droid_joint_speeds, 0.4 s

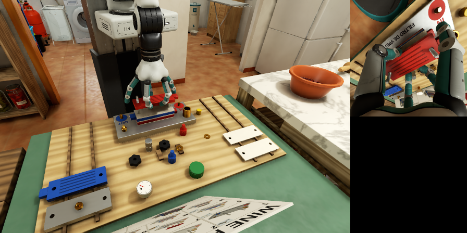R joints 15 28 129 0 21 -1, 446 -104 124, 3 -1 -100, 97 -25 3, 54, tips 0 -36 146, 89 -29 145, 20 28 145, -20 27 146, -88 -29 145. Torso joints 754. Base. Camera 914 -370 481, -61 48 -63, 60 80 3

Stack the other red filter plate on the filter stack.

[0.00, 0.20, -0.04, 0.00, -0.15, 0.00, 0.75, 0.000, 0.000, 0.000, 0.000, 0.000, 0.000, 0.003, 0.000, 0.002, -0.003, 0.000, 0.001, 0.000, 0.000, 0.000, 0.000, 0.000, 0.000, 0.000]
